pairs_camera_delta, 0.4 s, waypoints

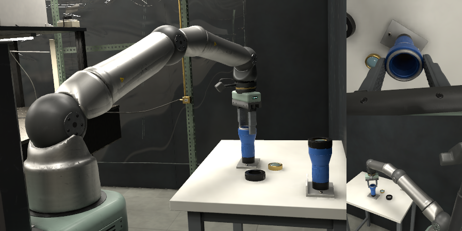R 239 43 1424, 7 98 17, -32 -14 94, 57. Base. Camera 410, -7 -98 -16

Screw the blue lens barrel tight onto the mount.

position x=+0 y=-1 z=+0 rotation rx=+3.3 ry=+49.5 rz=+8.3 grip=-8 | base forward=+0 left=+0 turn_left=+0.0
